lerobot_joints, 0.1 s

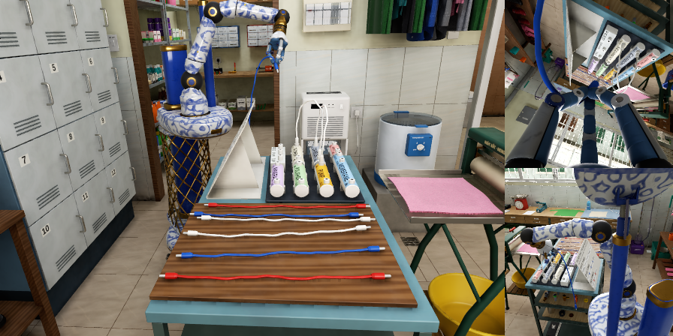R joints -65 17 -7 85 -40 90 17, 414 271 1215, 48 -49 -73, 71 71 -1, 0, tips 0 -9 148, 5 3 146, -7 6 149. Torso joints 562. Base. Camera 1745 -659 1345, -80 47 -37, 52 85 -4
{"j1.pos": -65.0, "j2.pos": 17.2, "j3.pos": -7.5, "j4.pos": 85.4, "j5.pos": -39.5, "j6.pos": 89.7, "j7.pos": 17.1, "grip.pos": 0, "thumb_x.pos": 0.0, "thumb_y.pos": -8.7, "thumb_z.pos": 147.7, "index_x.pos": 5.2, "index_y.pos": 2.8, "index_z.pos": 146.2, "middle_x.pos": -7.2, "middle_y.pos": 5.6, "middle_z.pos": 148.6, "t1.pos": 561.6, "forward.pos": 0.0, "left.pos": 0.0, "turn_left.pos": 0.0}

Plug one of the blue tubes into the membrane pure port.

{"j1.pos": -64.9, "j2.pos": 17.0, "j3.pos": -7.5, "j4.pos": 85.6, "j5.pos": -39.5, "j6.pos": 89.7, "j7.pos": 17.0, "grip.pos": 0, "thumb_x.pos": 0.0, "thumb_y.pos": 0.1, "thumb_z.pos": 143.2, "index_x.pos": -1.6, "index_y.pos": -1.0, "index_z.pos": 142.0, "middle_x.pos": 3.6, "middle_y.pos": -2.1, "middle_z.pos": 141.9, "t1.pos": 561.6, "forward.pos": 0.1, "left.pos": 5.4, "turn_left.pos": -1.0}
